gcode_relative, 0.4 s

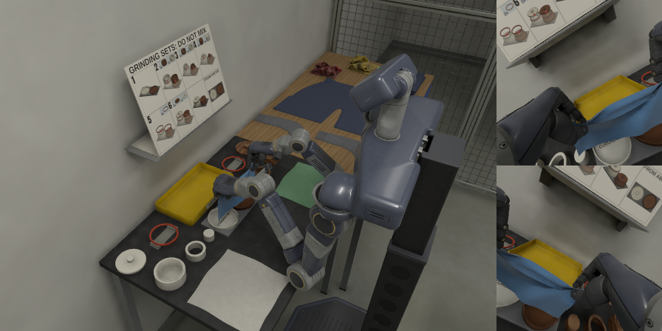R 507 -100 173, 33 16 -93, 94 -2 34, 0, tips 14 32 125, 17 47 124, 7 45 62, -10 43 55, -22 42 51. L 511 80 172, 33 -18 -93, -94 1 -34, 0, tips 14 -29 124, 18 -43 123, 7 -45 63, -10 -43 56, -22 -42 51. Base. Camera -92 982 1170, 38 -68 -63, -87 -49 1

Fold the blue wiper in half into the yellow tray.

T1 G91 G1 X48.8 Y-1.9 Z-1.2 A0.0 B-0.6 C0.0 S0.0
T1 M100 (thumb) 0.0 1.6 -0.7
T1 M100 (index) -0.3 -1.8 -0.6
T1 M100 (middle) 0.0 0.0 1.1
T2 G91 G1 X49.1 Y-2.5 Z-1.1 A0.0 B-0.9 C-0.2 S0.0
